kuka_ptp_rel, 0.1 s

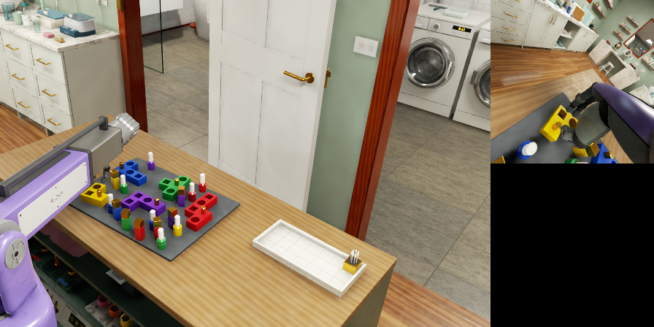R joints -39 84 161 37 -83 -91, 471 484 115, 0 0 -100, -58 82 0, 24, tips 15 28 122, 24 67 123, 6 67 123, -9 32 78, -19 32 71. Torso joints 702. Base. Camera 9 -814 982, 55 66 -52, 78 -62 5

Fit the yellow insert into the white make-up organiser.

PTP_REL {A1 -0.04, A2 -0.43, A3 1.5, A4 0.03, A5 0.37, A6 -0.23}
GRIP(24.0)
